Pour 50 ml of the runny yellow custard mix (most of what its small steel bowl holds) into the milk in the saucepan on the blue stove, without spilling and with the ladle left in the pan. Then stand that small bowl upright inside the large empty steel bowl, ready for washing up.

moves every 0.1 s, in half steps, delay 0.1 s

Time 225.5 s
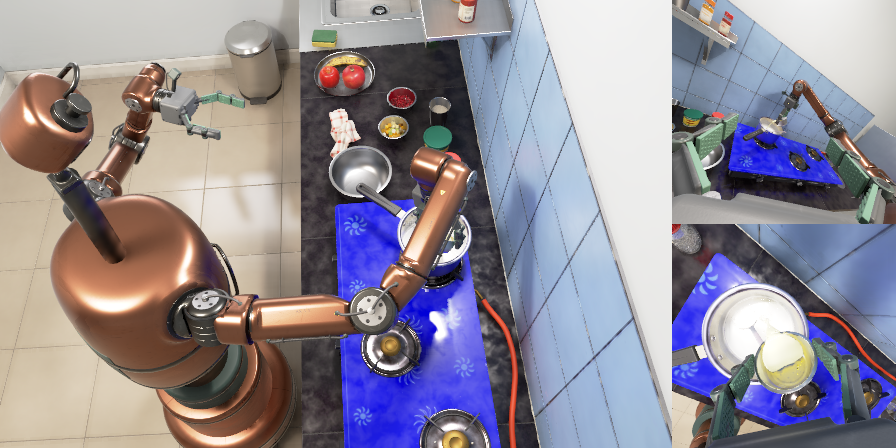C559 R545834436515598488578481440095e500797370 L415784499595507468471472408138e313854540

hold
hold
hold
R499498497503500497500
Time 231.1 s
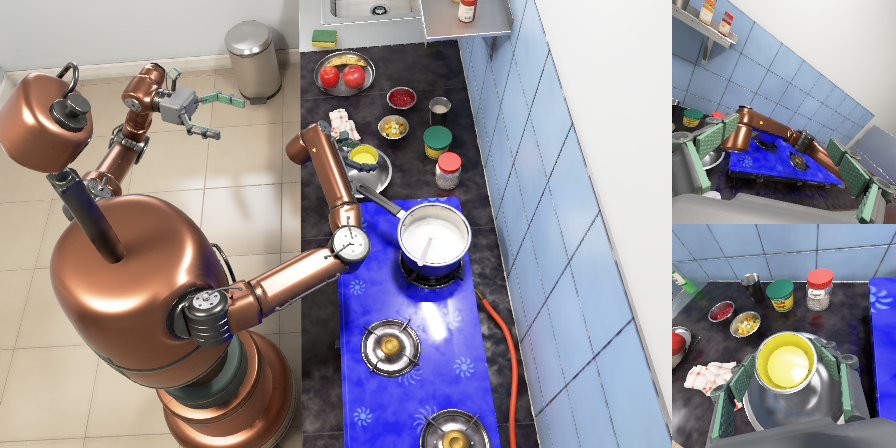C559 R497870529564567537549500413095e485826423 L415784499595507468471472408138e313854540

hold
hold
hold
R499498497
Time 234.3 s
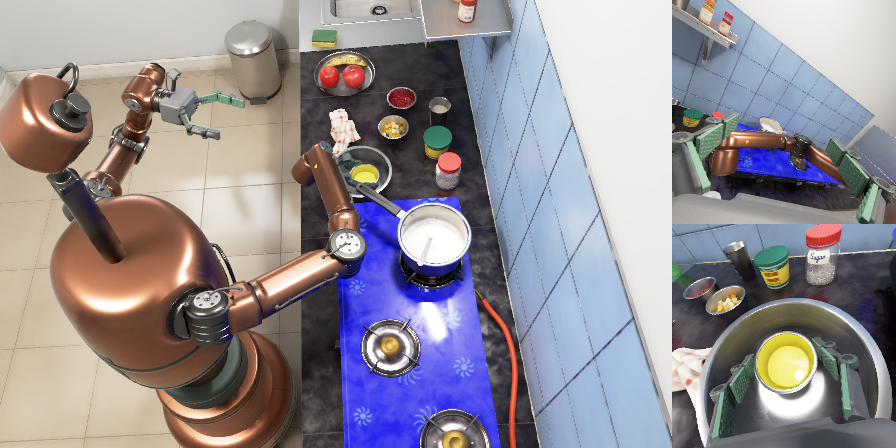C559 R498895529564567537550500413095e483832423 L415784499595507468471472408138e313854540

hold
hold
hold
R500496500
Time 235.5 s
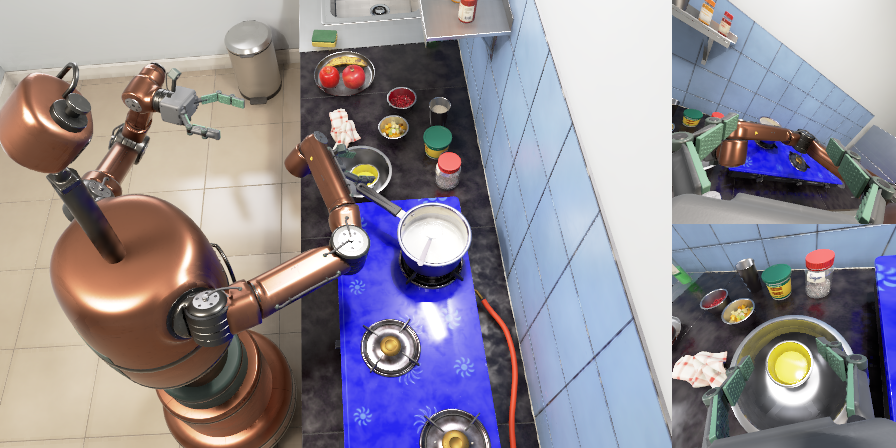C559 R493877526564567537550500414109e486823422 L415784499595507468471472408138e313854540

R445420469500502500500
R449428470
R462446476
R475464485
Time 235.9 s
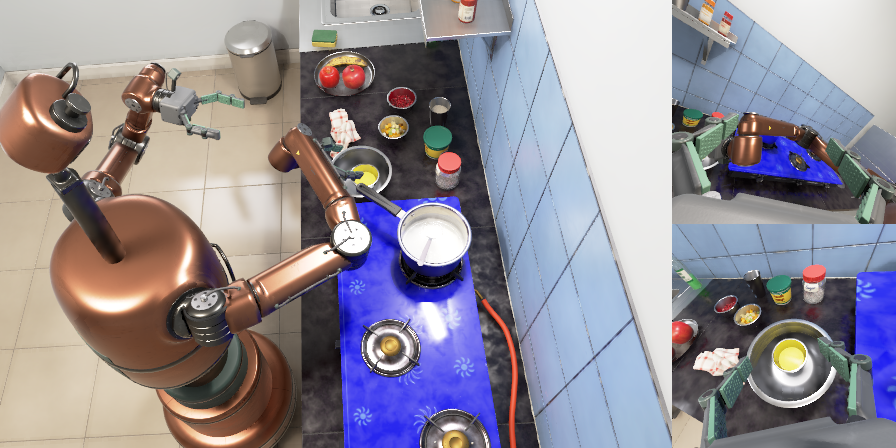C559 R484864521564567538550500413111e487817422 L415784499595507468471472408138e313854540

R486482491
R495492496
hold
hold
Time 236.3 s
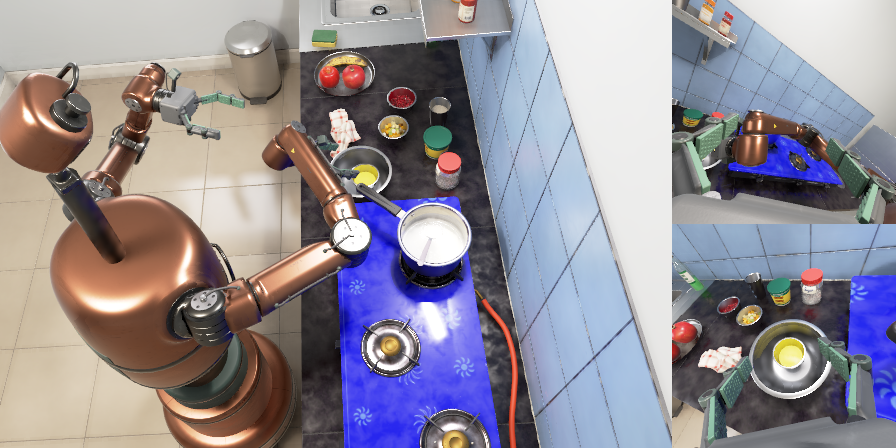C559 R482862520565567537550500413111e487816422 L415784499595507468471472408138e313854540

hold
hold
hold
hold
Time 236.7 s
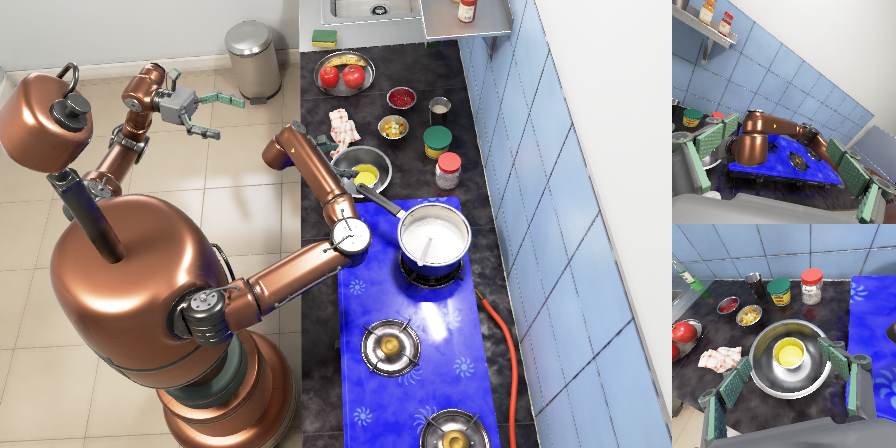C559 R482862520565567537550500413111e487816422 L415784499595507468471472408138e313854540

hold
hold
hold
hold
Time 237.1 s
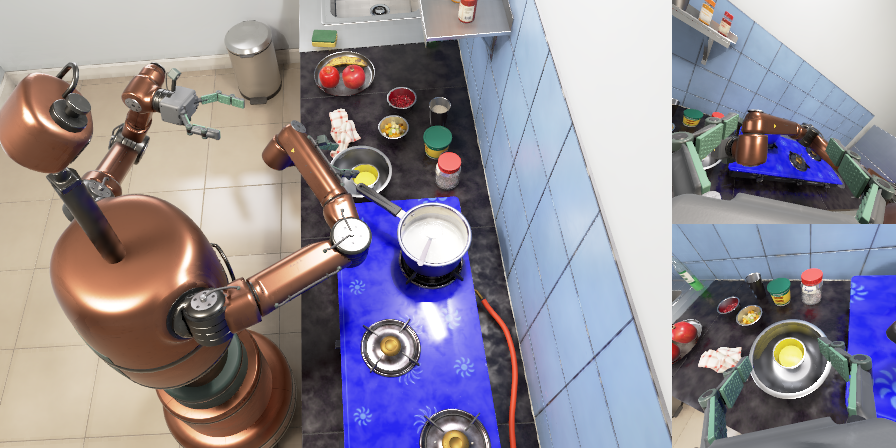C559 R482862520565567537550500413111e487816422 L415784499595507468471472408138e313854540

hold
hold
hold
hold
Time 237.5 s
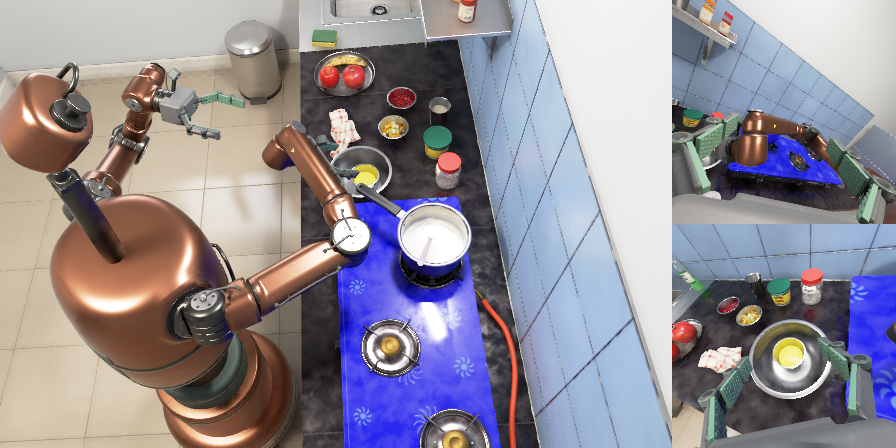C559 R482862520565567537550500413111e487816422 L415784499595507468471472408138e313854540

done
